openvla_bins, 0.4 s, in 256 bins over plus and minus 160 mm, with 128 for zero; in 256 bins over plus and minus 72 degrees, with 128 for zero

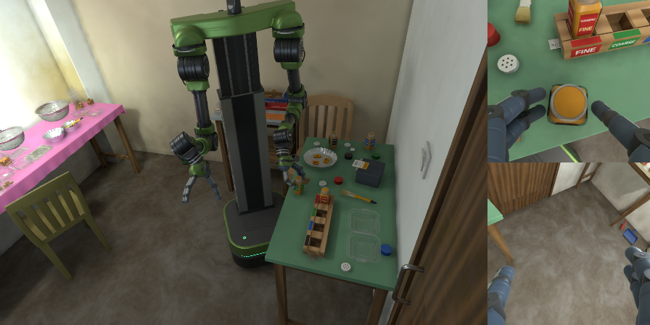R -167 143 1247, 10 99 -12, -84 2 -54, 126, tips 0 -75 146, 12 74 147, -12 74 147. L 263 95 1511, 53 83 18, -63 53 -57, 53, tips 0 36 146, 12 -35 147, -12 -35 147. Base. Camera 1091, -11 -79 -61

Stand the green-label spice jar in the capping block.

128 128 128 128 128 128 255 128 128 128 128 128 128 128 128 128 128 128 128 128 128 128 96 128 123 128 128 132 128 128 133 128 128 128 128
